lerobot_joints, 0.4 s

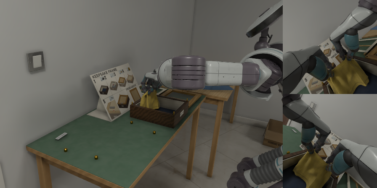R joints 97 22 -70 118 22 -74 58, 706 179 166, 35 20 -91, 80 45 41, 0, tips 22 45 154, 31 63 155, 5 59 151. L joints -26 107 46 133 22 -45 84, 690 271 168, 42 -7 -91, -89 15 -42, 0, tips 23 -44 154, 30 -64 155, 4 -60 154. Torso joints 370. Base. Camera -117 1373 637, 58 -74 -34, -78 -62 3
{"right_j1.pos": 97.0, "right_j2.pos": 21.8, "right_j3.pos": -70.4, "right_j4.pos": 117.5, "right_j5.pos": 21.8, "right_j6.pos": -74.4, "right_j7.pos": 58.1, "right_grip.pos": 0, "right_thumb_x.pos": 22.3, "right_thumb_y.pos": 44.5, "right_thumb_z.pos": 153.6, "right_index_x.pos": 30.6, "right_index_y.pos": 63.4, "right_index_z.pos": 155.2, "right_middle_x.pos": 5.4, "right_middle_y.pos": 59.0, "right_middle_z.pos": 150.9, "left_j1.pos": -25.8, "left_j2.pos": 106.9, "left_j3.pos": 46.1, "left_j4.pos": 133.2, "left_j5.pos": 22.3, "left_j6.pos": -45.4, "left_j7.pos": 84.4, "left_grip.pos": 0, "left_thumb_x.pos": 22.5, "left_thumb_y.pos": -43.8, "left_thumb_z.pos": 154.1, "left_index_x.pos": 29.9, "left_index_y.pos": -64.1, "left_index_z.pos": 155.4, "left_middle_x.pos": 4.0, "left_middle_y.pos": -60.1, "left_middle_z.pos": 154.1, "t1.pos": 369.5, "forward.pos": 0.0, "left.pos": 0.0, "turn_left.pos": 0.0}

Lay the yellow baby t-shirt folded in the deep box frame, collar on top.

{"right_j1.pos": 96.5, "right_j2.pos": 22.2, "right_j3.pos": -71.4, "right_j4.pos": 117.8, "right_j5.pos": 20.8, "right_j6.pos": -73.9, "right_j7.pos": 58.9, "right_grip.pos": 0, "right_thumb_x.pos": 27.2, "right_thumb_y.pos": 90.0, "right_thumb_z.pos": 130.7, "right_index_x.pos": 27.3, "right_index_y.pos": 30.8, "right_index_z.pos": 139.0, "right_middle_x.pos": 6.7, "right_middle_y.pos": 52.6, "right_middle_z.pos": 146.7, "left_j1.pos": -27.0, "left_j2.pos": 106.7, "left_j3.pos": 45.9, "left_j4.pos": 133.5, "left_j5.pos": 20.3, "left_j6.pos": -45.5, "left_j7.pos": 85.5, "left_grip.pos": 0, "left_thumb_x.pos": 27.4, "left_thumb_y.pos": -92.1, "left_thumb_z.pos": 130.0, "left_index_x.pos": 27.9, "left_index_y.pos": -31.6, "left_index_z.pos": 138.2, "left_middle_x.pos": 7.6, "left_middle_y.pos": -45.9, "left_middle_z.pos": 145.8, "t1.pos": 369.9, "forward.pos": 0.0, "left.pos": 0.2, "turn_left.pos": 0.0}
